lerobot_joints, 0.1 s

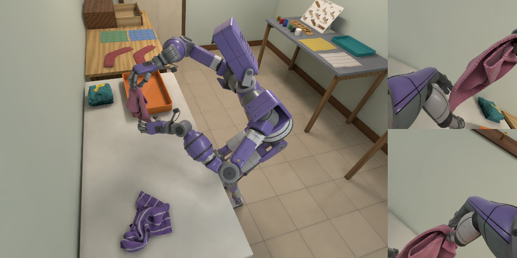R joints 144 38 -83 101 57 -69 60, 635 -75 392, 46 8 -89, 87 15 46, 4, tips 12 36 125, 21 54 127, 2 56 126, -13 49 123. L joints 79 30 -44 111 33 -50 100, 604 -33 211, 21 -90 -38, -97 -23 0, 63, tips 15 -8 125, 21 -86 125, 4 -86 125, -13 -86 122. Torso joints 344. Base. Camera 666 850 1034, -24 -66 -71, -96 29 5
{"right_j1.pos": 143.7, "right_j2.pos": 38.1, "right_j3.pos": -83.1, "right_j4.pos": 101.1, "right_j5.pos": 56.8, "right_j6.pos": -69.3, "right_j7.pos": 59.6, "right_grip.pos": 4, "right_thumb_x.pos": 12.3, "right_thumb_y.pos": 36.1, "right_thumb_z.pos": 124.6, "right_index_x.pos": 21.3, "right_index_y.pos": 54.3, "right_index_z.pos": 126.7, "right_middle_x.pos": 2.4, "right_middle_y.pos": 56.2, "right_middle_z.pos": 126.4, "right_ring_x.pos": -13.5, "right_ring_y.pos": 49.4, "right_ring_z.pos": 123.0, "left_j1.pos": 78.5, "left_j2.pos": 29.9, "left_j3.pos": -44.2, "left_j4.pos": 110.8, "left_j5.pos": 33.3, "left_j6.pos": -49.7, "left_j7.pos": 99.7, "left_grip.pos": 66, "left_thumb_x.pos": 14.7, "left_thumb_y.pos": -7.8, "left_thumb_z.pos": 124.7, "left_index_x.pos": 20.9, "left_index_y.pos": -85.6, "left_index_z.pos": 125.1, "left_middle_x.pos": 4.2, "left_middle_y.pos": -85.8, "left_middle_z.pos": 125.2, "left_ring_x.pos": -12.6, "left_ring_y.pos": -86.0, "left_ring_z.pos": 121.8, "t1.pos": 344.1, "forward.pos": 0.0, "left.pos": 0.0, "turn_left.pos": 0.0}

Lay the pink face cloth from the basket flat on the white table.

{"right_j1.pos": 143.7, "right_j2.pos": 38.1, "right_j3.pos": -83.1, "right_j4.pos": 101.0, "right_j5.pos": 56.8, "right_j6.pos": -69.4, "right_j7.pos": 59.6, "right_grip.pos": 0, "right_thumb_x.pos": 19.6, "right_thumb_y.pos": 72.4, "right_thumb_z.pos": 106.7, "right_index_x.pos": 18.9, "right_index_y.pos": 29.6, "right_index_z.pos": 115.1, "right_middle_x.pos": 4.3, "right_middle_y.pos": 43.5, "right_middle_z.pos": 120.0, "right_ring_x.pos": -12.7, "right_ring_y.pos": 46.6, "right_ring_z.pos": 121.7, "left_j1.pos": 78.4, "left_j2.pos": 29.5, "left_j3.pos": -44.4, "left_j4.pos": 110.5, "left_j5.pos": 32.8, "left_j6.pos": -49.6, "left_j7.pos": 99.7, "left_grip.pos": 66, "left_thumb_x.pos": 14.7, "left_thumb_y.pos": -7.7, "left_thumb_z.pos": 124.2, "left_index_x.pos": 21.2, "left_index_y.pos": -85.7, "left_index_z.pos": 125.2, "left_middle_x.pos": 4.2, "left_middle_y.pos": -85.8, "left_middle_z.pos": 125.2, "left_ring_x.pos": -13.1, "left_ring_y.pos": -85.1, "left_ring_z.pos": 122.1, "t1.pos": 344.1, "forward.pos": 0.1, "left.pos": -0.3, "turn_left.pos": 0.0}
